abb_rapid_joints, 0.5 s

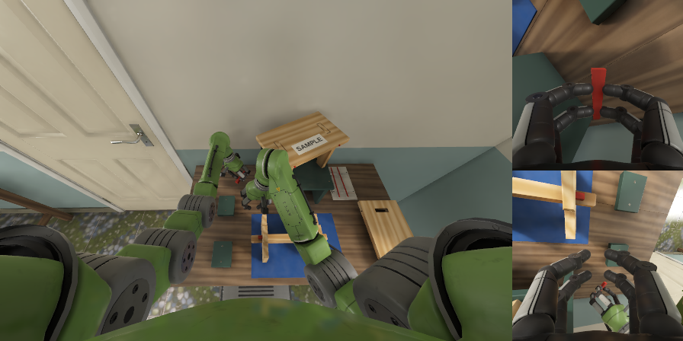R joints -28 -37 78 79 129 152 52, 361 4 222, -1 22 -98, -13 97 21, 19, tips 19 -17 147, 18 18 147, -18 17 146, -18 -17 146. L joints -6 27 12 53 59 -119 -77, 572 67 67, -10 -31 -95, 55 77 -31, 11, tips 18 13 129, 18 -14 130, -18 -12 130, -18 11 129. Torso joints 776. Base. Camera 103 -2 830, 55 -1 -83, -1 -100 0
T_ROB_R: MoveAbsJ [-27.8,-37.0,78.3,78.9,128.8,151.9,52.3], vmax, fine, tool0;
T_ROB_R: g_MoveTo 19.0;
T_ROB_R: Set_thumb [18.5,-17.2,146.7];
T_ROB_R: Set_index [18.4,17.8,146.9];
T_ROB_R: Set_middle [-18.4,17.4,146.3];
T_ROB_R: Set_ring [-18.4,-17.5,146.3];
T_ROB_L: MoveAbsJ [-5.7,27.3,12.4,53.1,59.2,-119.2,-77.0], vmax, fine, tool0;
T_ROB_L: g_MoveTo 10.9;
T_ROB_L: Set_thumb [18.0,13.2,129.3];
T_ROB_L: Set_index [18.4,-13.7,130.0];
T_ROB_L: Set_middle [-18.4,-12.5,130.1];
T_ROB_L: Set_ring [-18.4,11.1,129.0];
Set_torso [775.7];
Set_base [0.0,0.0,0.0];

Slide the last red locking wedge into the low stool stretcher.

T_ROB_R: MoveAbsJ [-38.1,-5.0,74.7,43.8,119.9,148.5,59.8], vmax, fine, tool0;
T_ROB_R: g_MoveTo 18.9;
T_ROB_R: Set_thumb [18.5,-17.8,146.3];
T_ROB_R: Set_index [18.4,18.0,146.8];
T_ROB_R: Set_middle [-18.4,17.0,146.5];
T_ROB_R: Set_ring [-18.4,-16.9,146.4];
T_ROB_L: MoveAbsJ [2.3,11.6,21.1,61.0,83.7,-126.6,-40.8], vmax, fine, tool0;
T_ROB_L: g_MoveTo 0.0;
T_ROB_L: Set_thumb [18.1,8.6,127.0];
T_ROB_L: Set_index [18.4,-4.9,125.2];
T_ROB_L: Set_middle [-18.4,-3.5,125.4];
T_ROB_L: Set_ring [-18.4,5.1,127.0];
Set_torso [774.8];
Set_base [-0.1,0.0,0.0];
